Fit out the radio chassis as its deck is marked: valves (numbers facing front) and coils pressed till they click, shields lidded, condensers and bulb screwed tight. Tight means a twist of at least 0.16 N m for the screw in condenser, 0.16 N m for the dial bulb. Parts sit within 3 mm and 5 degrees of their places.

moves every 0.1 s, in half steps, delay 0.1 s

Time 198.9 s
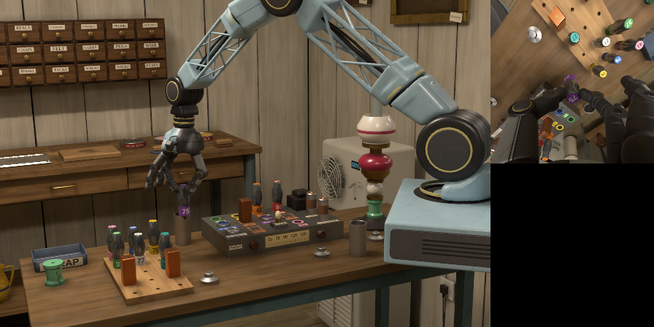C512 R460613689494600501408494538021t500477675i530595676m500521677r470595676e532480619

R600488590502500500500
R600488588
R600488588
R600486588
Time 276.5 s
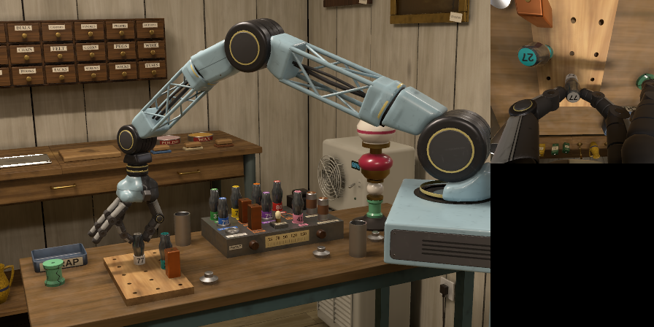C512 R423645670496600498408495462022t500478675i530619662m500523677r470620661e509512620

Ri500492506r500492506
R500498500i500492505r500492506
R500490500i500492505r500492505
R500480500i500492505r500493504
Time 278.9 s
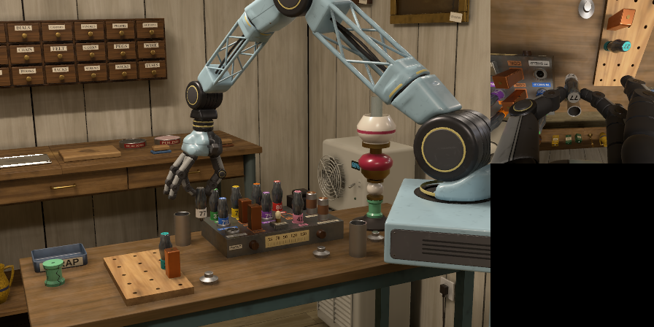C512 R473619698493600497408492462021t500478675i530595676m500523677r470594676e542481632

R585540546
R552542529
R525536514
R508524505
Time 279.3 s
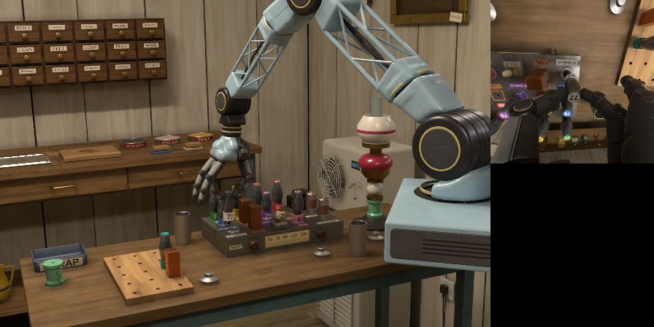C512 R488627707493600497407492463021t500478675i530595676m500523677r470594676e546483639

R502512500
hold
R500500500
hold
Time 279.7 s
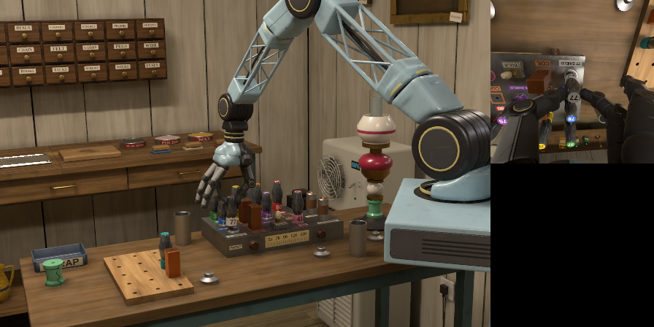C512 R488629707493600497407492463021t500478675i530595676m500523677r470594676e546483639

hold
hold
R500498500500500502500
hold
hold
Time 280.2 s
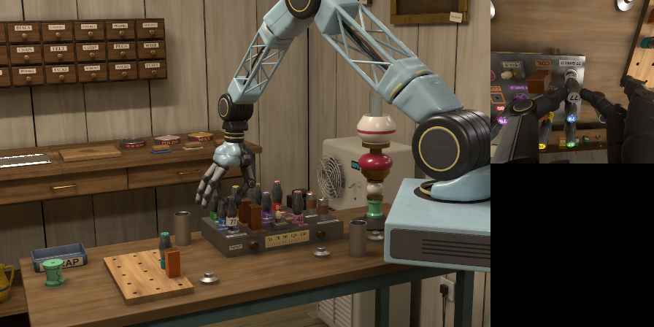C512 R488629707492600497407492463021t500478675i530595676m500523677r470594676e546483639

hold
R502504496
R504508496
R502508496
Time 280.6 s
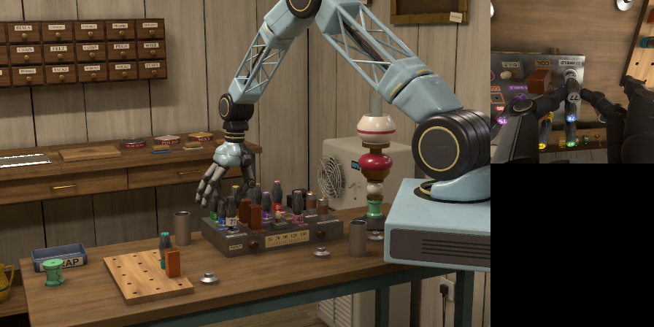C512 R489630707492600497407492463021t500478675i530595676m500523677r470594676e546483639

R500508498
R500510500
R500512500
hold
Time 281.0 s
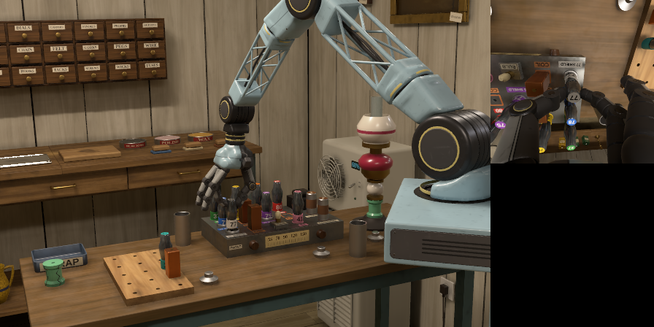C512 R489632707492600497407492463021t500478675i530595676m500523677r470594676e546484640

hold
hold
hold
R500510500
R500518500
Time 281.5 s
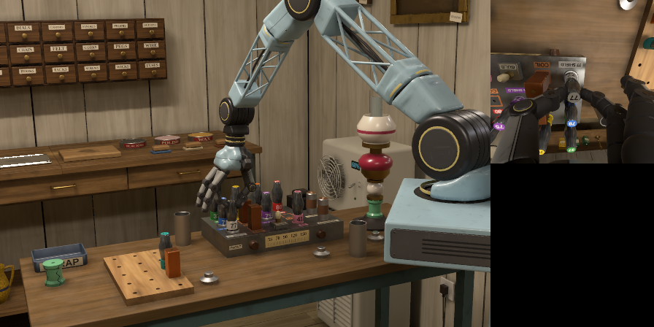C512 R489632707492600497407492463021t500479674i530595676m500523677r470594676e545485640

R500524500
R500524500
R500526498
R500526498m500441459
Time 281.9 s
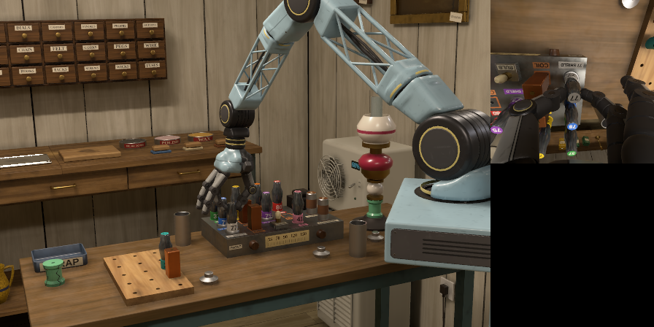C512 R489635707492600497407492463021t500479674i530595676m500523677r470594676e545486641

R500520500
hold
hold
R498510498
R500502498
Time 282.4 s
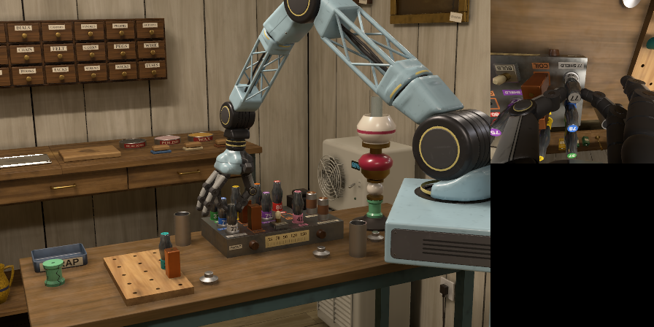C512 R489635707492600497407491463021t500479674i530595676m500524677r470594676e545486641

R500500500
R500498500
R500496500
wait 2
R500498500t500522491m500466485
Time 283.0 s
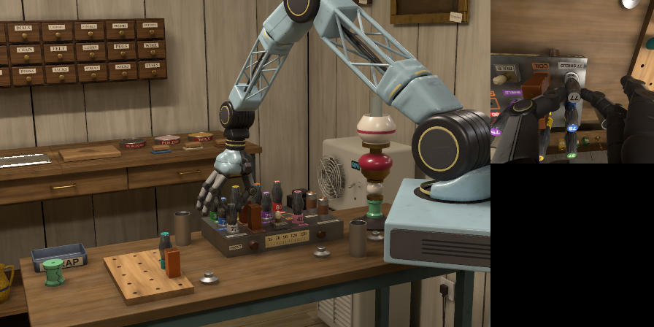C512 R489635707492600497407492463022t500479674i530595676m500523677r470594676e545486641

R500500500t500501500m500499500
Rt500499500m500500501
Rm500500499
Rt500500499m500499499
Rt500499499i500502499m500500499r500502499
Rt500497500m500502500
R500492500t500496500m500502500
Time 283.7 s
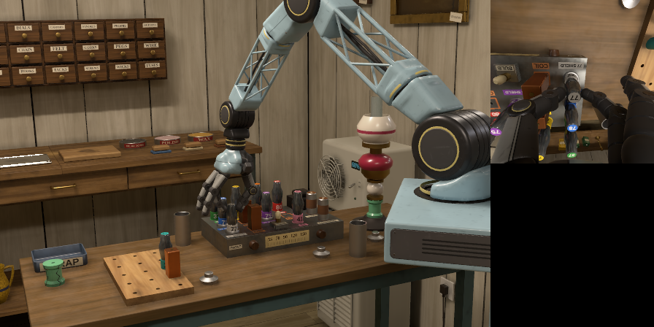C512 R489635707492600497407492463027t500476674i530596676m500526677r470595676e545486641

R498476500t500490500i500513493m500507500r500513494
R491456489t500488501i500517490m500509500r500516491
R480440467t500487501i500516490m500511500r500520488
R464450440i500514490r500517488
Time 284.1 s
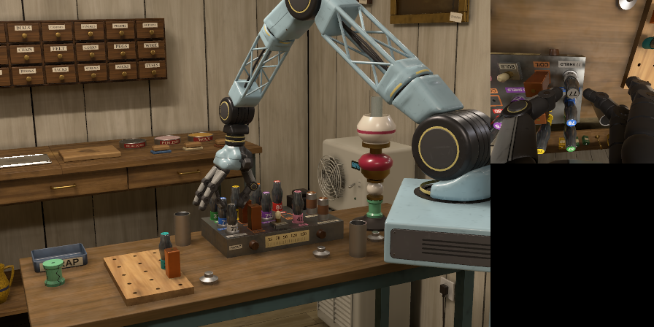C512 R488629705492600497407491463044t500466675i530609669m500534677r470608669e546481637

R446478415502500498500t500494501i500511492r500513490
R431508396i500508494m500501501r500508494e456492439
R424522387500498498500i500506495e448500437
R424524385500498498500
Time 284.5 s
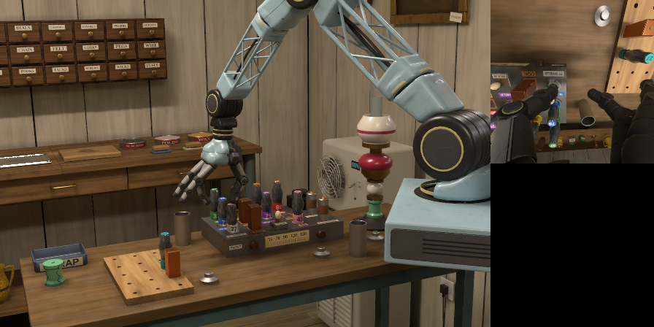C512 R476626688493600498407493463057t500459676i530621660m500540678r470624658e539478625

R426524385
R424526383500498498500
R426528385
R433530396r500500499
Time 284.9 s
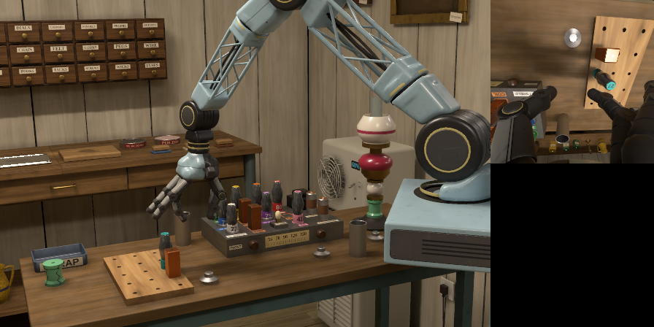C512 R462630664495600498408494462057t500459676i530624657m500539678r470624657e529480614

R444534412
R458530435r500501499
R473522458r500503497
R487512479r500503497
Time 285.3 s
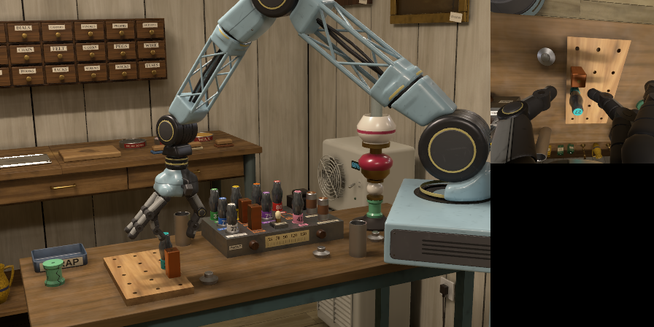C512 R451637648495600498408495462057t500459676i530624657m500539678r470621660e523484607

R495502492r500505496
R498500498r500503497
hold
Rr500504496
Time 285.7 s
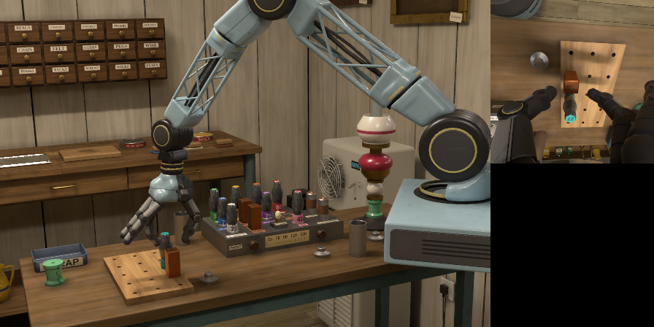C512 R450638646495600498408494462057t500459676i530624657m500539678r470621660e522484607

Rr500503497
hold
R500500500500500498500
Rr500503497
hold
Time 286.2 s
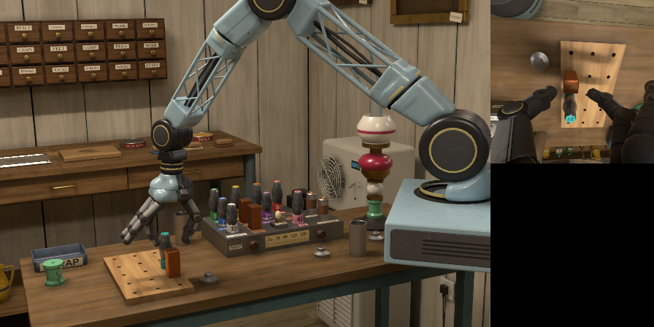C512 R450638646495600498408495462057t500459676i530624657m500539678r470619662e522484606

Rr500503497
R502502500t500502500m500498500r500506495
R500514500t500505500m500494500
R502528500498498498500
R500536500t500505500m500494500r500503497
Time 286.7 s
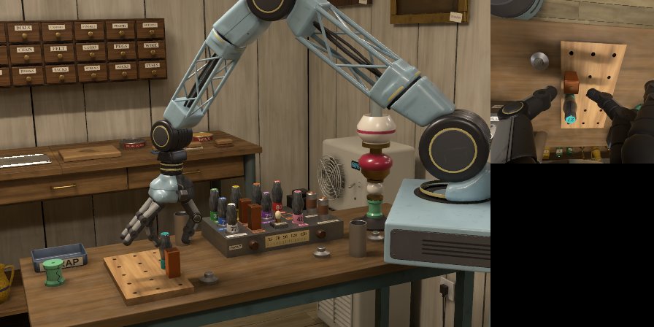C512 R450640646495600498408495462051t500461676i530624657m500536678r470623659e521486607

R500536500t500505500m500494500
R500526500t500505500m500494500
R502520500t500505500m500494500
Rt500505500m500494500
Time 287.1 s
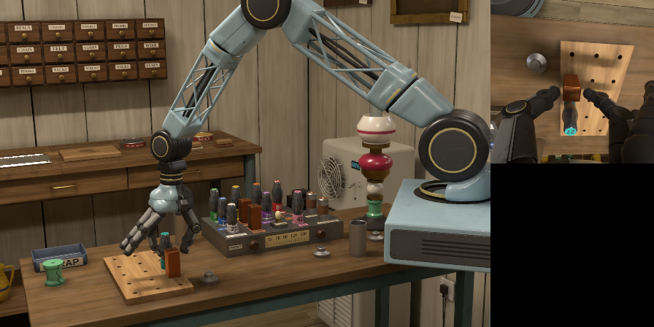C512 R450646646497600497408496461039t500467676i530624657m500529678r470621660e518490609

Rt500505500m500494500
Rt500505500m500494500
R500500500t500501499m500498499
Rt500517494i500497503m500474489r500501499
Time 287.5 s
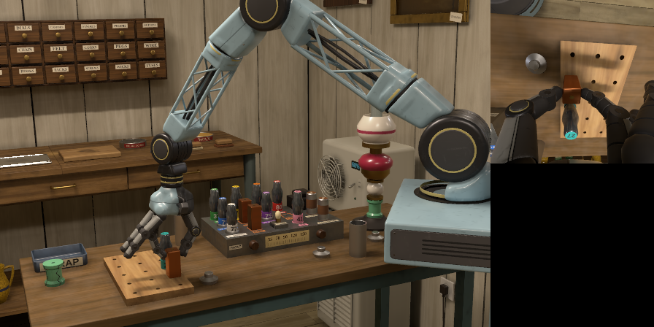C512 R450647646496600497408495461031t500471676i530624657m500525679r470621660e518490609

Rt500533485i500494505m500452472r500498502
Rt500543477i500493506m500440457r500494504
Ri500492506r500493506
Ri500492506r500492506
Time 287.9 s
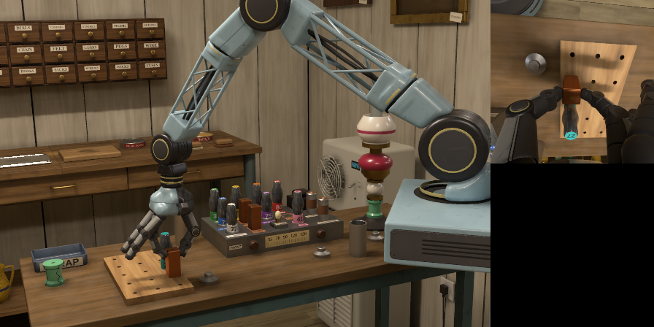C512 R450647646496600497408495461026t500473675i530619662m500523677r470616664e518490609

Ri500492506r500492505
Ri500492505r500492505
R500498500i500492505r500494504
R500490500i500492505r500492504
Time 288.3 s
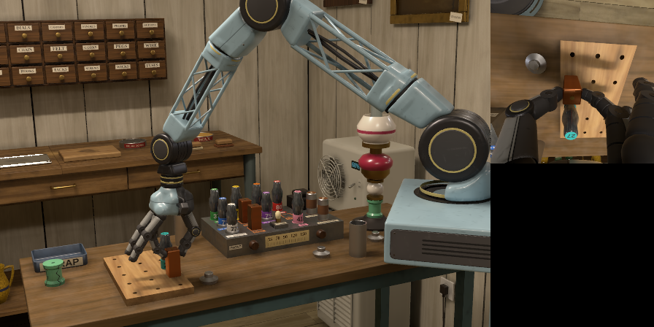C512 R450647646496600497408495461026t500474675i530609669m500523677r470607670e518490609

R500480500i500492505r500494503
R500470500i500492504
R500468500i500493503r500495502e509482485
R500478500
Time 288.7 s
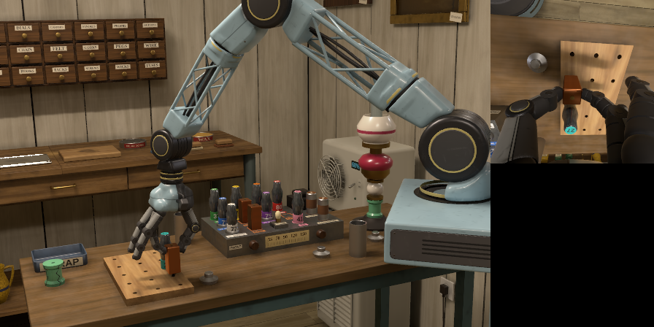C512 R450643646496600497408495461026t500474675i530599674m500523677r470600674e520487608

Ri500497502r500495502
hold
hold
hold
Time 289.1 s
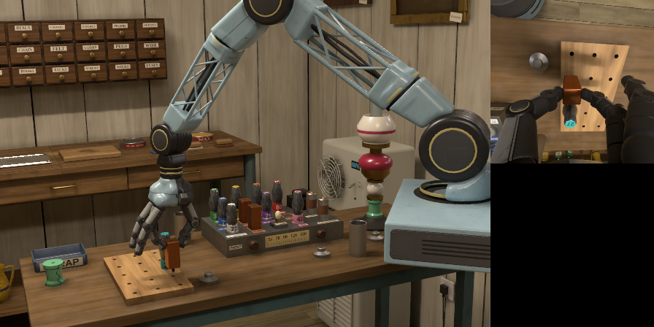C512 R450641646496600497408495461026t500474675i530595676m500523677r470595676e520486607

R513492507
R527484518
R553468537
R574456551
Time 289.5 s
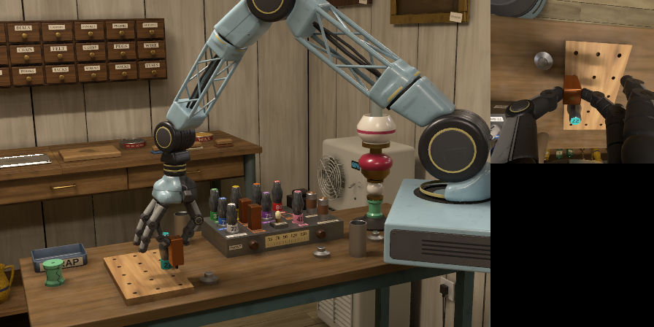C512 R455638649496600497408495461026t500474675i530595677m500523677r470595676e524483609

R591450568500502500500
R601454575
R602460583
R600462588
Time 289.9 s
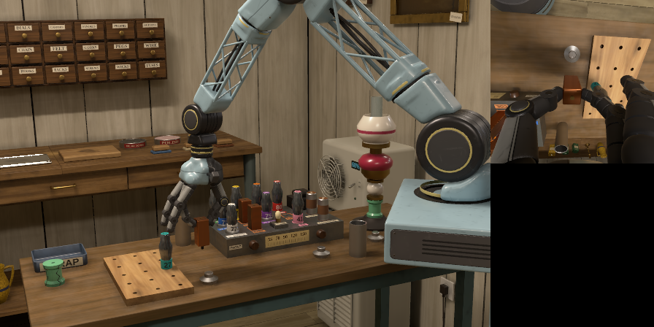C512 R474629664496600497408495462026t500474675i530595677m500523677r470595676e538474616

R598462592
R596462592e556478532
R592462594e552484533
R587462598500500500500e550488535
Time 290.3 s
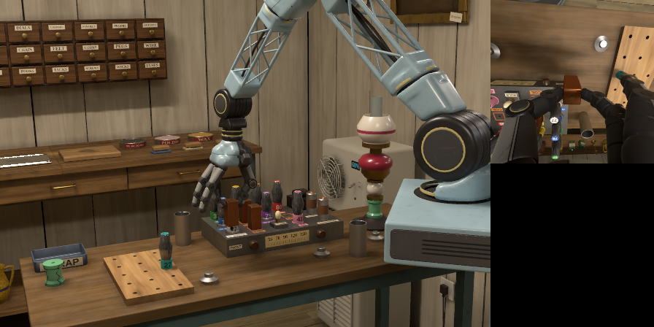C512 R493621683495600497408495462026t500474675i530595677m500523677r470595676e550469623

R585464603e549494537
R583464605
R577470607
R575476609
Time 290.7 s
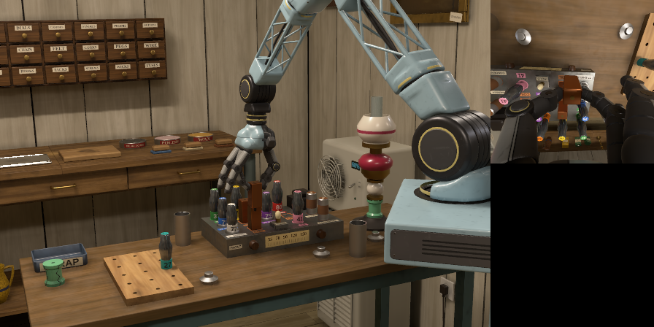C512 R510614704495600497408494462026t500474675i530595677m500523677r470595676e560469631

R574488613500502500500
R570494618
R566502618
R560510616
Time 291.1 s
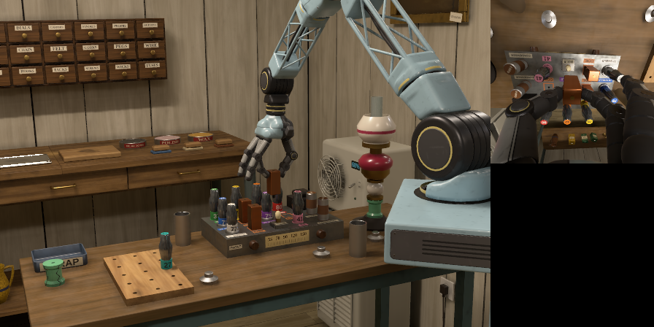C512 R524612728495600496408494462026t500474675i530595677m500523677r470595676e566475644

R549532599
R537558576
R521578547e493556549
R512580527e488548537
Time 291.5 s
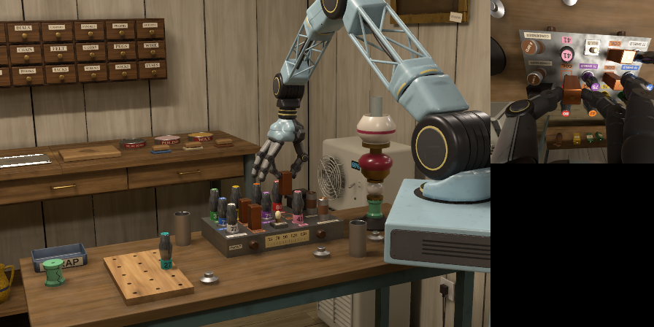C512 R532622744495600496408493462026t500474675i530595677m500523677r470595676e568487657

R503560510
R500536502
R498516498
R500508498
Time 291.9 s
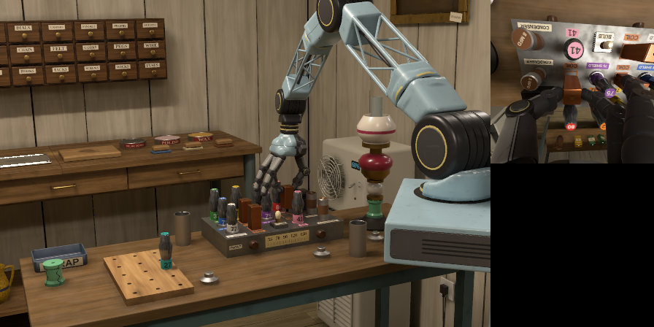C512 R533631746495600496408494462026t500474675i530595677m500523677r470595676e566492661

hold
hold
hold
hold
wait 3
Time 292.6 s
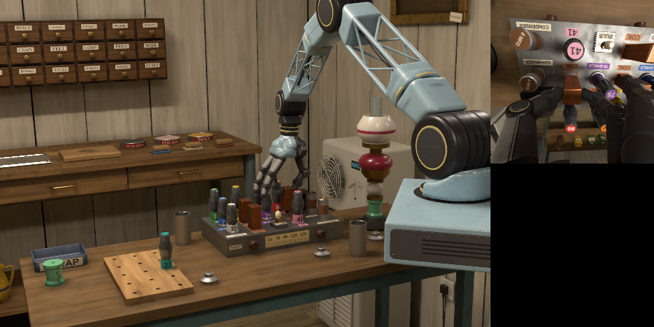C512 R532632746495600497408494462026t500474675i530595677m500523677r470595676e566492661

R500504498500502500500
R500508498500502498500
R498510498500502498500
R498508500
R500510500
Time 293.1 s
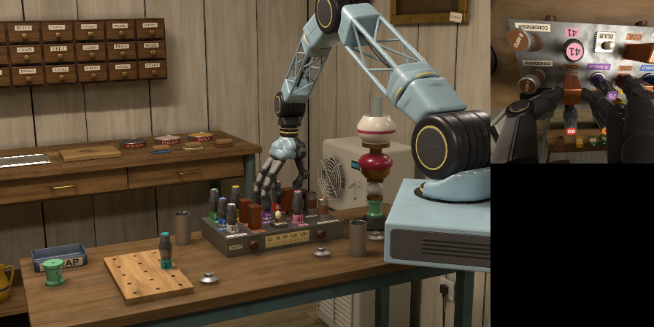C512 R532633746496600497407495463026t500474675i530595677m500523677r470595676e565493661

R502512500
hold
hold
hold
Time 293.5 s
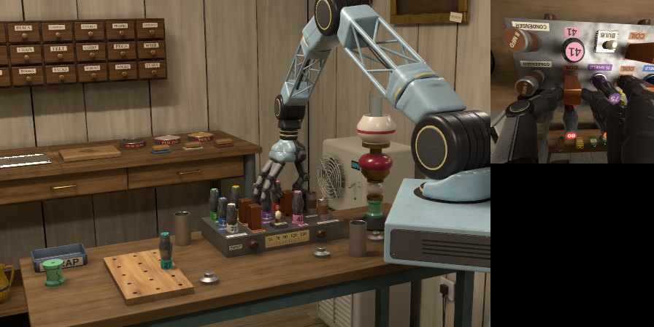C512 R532635746496600497407495464026t500474675i530595677m500523677r470595676e565494662

R500510498
R500520498
R500526498
R500524500
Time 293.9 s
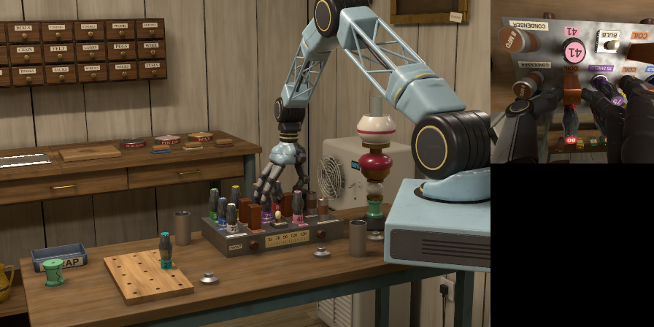C512 R532637746495600497407495464026t500474674i530595677m500523677r470595676e565495662

R500530500
R500532498
R500532498
hold
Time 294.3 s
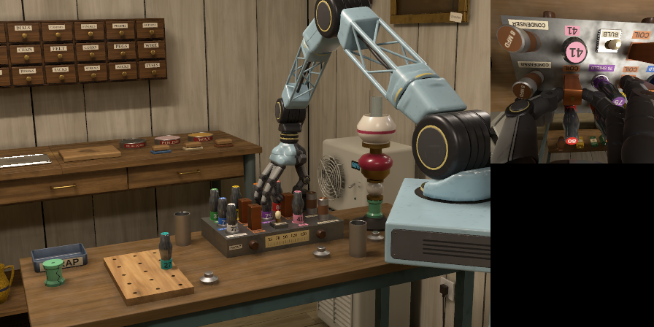C512 R533638746495600497407494464026t500475674i530595677m500524677r470595676e565496663

hold
R498518498
R498506500
R500500500
R500496500
hold
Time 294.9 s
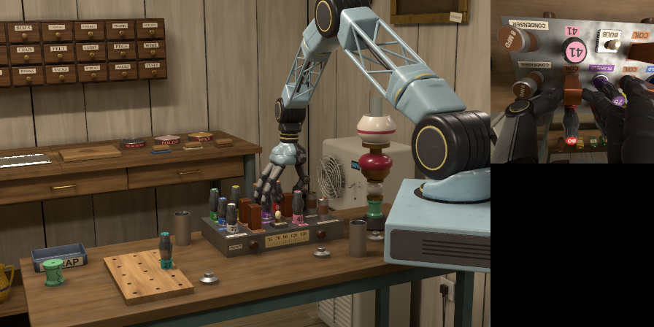C512 R533638746495600497407494464026t500474674i530595677m500524677r470595676e565495663

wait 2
R500498500t500532485m500451472
R500500500t500511497m500481494
Rt500499500m500499500
Rm500500501
Rm500500499
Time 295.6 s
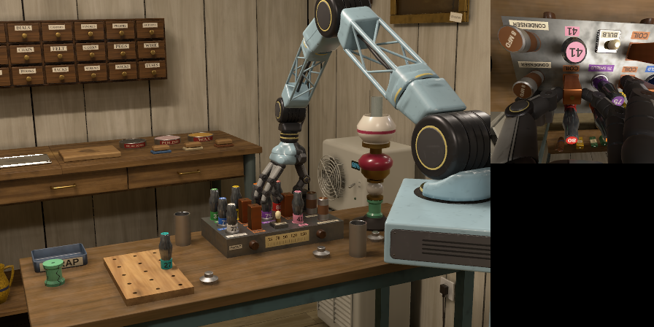C512 R533637746495600497407494464031t500472675i530595677m500526678r470595676e565495663

Rt500500499m500500499
Rt500498499m500501499
Rt500494500i500510495m500506500r500510495
R500492500t500492501i500517491m500507500r500519489
R500478500t500494502i500521487r500520488
R500466498t500498501i500517488m500502500r500518488
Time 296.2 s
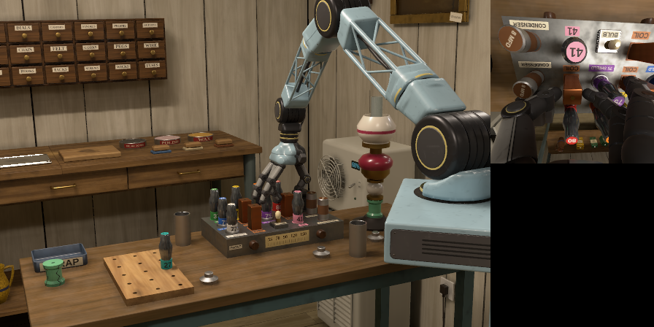C512 R533637746496600497407495464042t500466675i530608670m500532678r470607669e565494662

R500462498t500500501i500510492r500513491
R500472500i500509493
R500486500i500508493r500504496
Ri500505496r500502498
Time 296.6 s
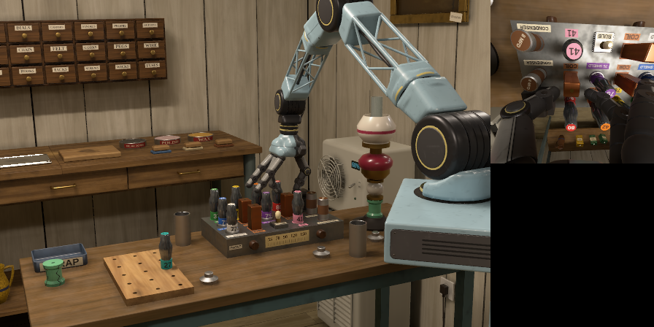C512 R532630746495600497407495463045t500465676i530620661m500533678r470623658e566491660

R500500500i500503497
hold
R502496500t500497500i500502498m500503500
R504486498t500494500m500506500
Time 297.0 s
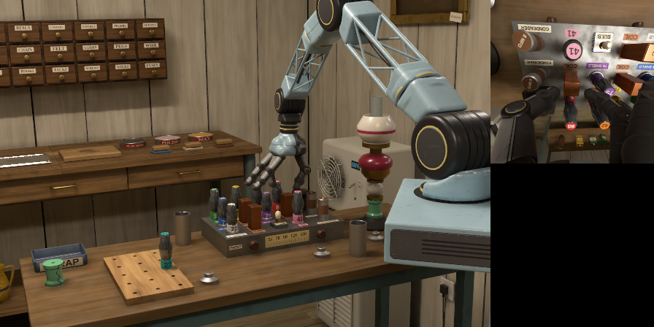C512 R533630746495600497407495463045t500465676i530622660m500533678r470625657e566491660

R514470493t500490500m500509500
R541460479500502500500t500489500m500511500
R570456465t500488500m500511500e534444466
R597468451500502500500
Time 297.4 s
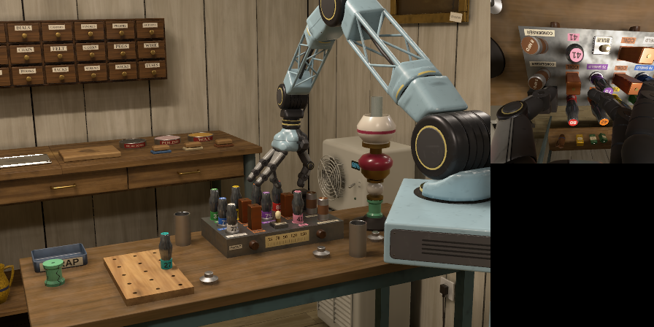C512 R538624743496600497407495464064t500456676i530623659m500543678r470625657e571484656

R613482444500504500500
R620502442
R620514442500504500500
R618524442
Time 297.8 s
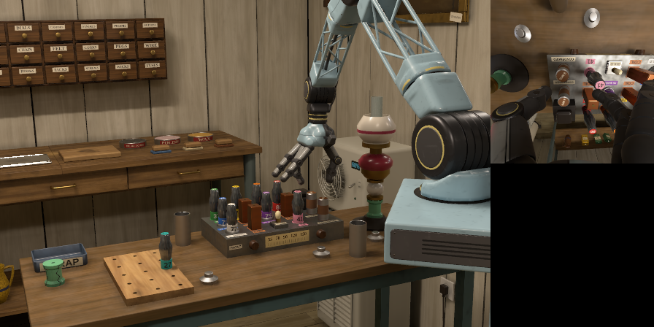C512 R561622732495600498406494466076t500449676i530623659m500548678r470625657e583473649

R618528442498504500500
R618528442e551480491
R618528442500504498500
R618526442500504498500
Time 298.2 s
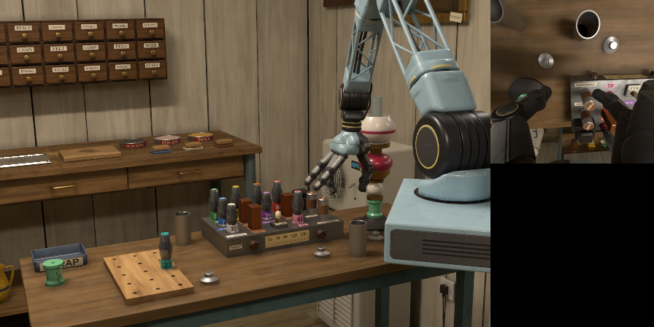C512 R585627721494600498405494468076t500449676i530623659m500548678r470625657e594469647

R618526442
R618528442500504500500
R611526445
R597524451
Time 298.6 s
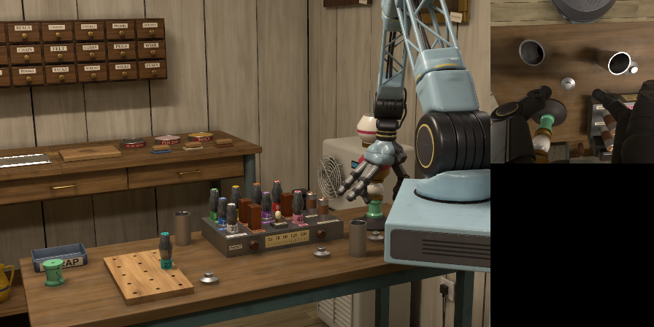C512 R609633709494600498405494471076t500449676i530623659m500549678r470625657e608466646

R580520463500502498500
R552516474
R531510482
R514504493
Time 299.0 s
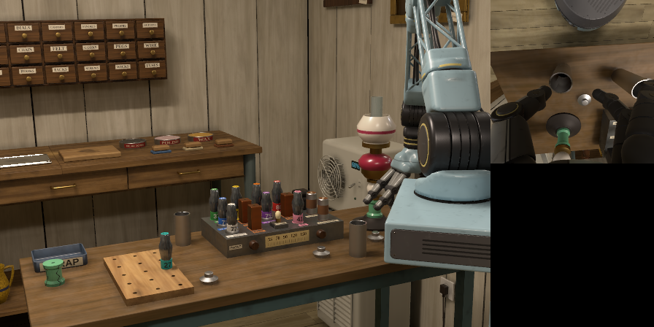C512 R623637702495600499404495472076t500449676i530623659m500549678r470625657e616467646

hold
hold
hold
hold
